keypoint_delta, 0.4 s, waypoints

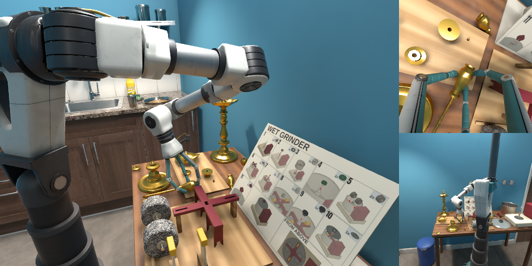R -62 481 708, 34 94 -9, 12 -14 -98, 43, tips 0 -30 200, 26 15 199, -21 12 200. Base. Camera 509, -2 35 94, 100 5 0

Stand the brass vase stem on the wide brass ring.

R500500500504496472497504529t500533488i464477485m535477483 B500500500
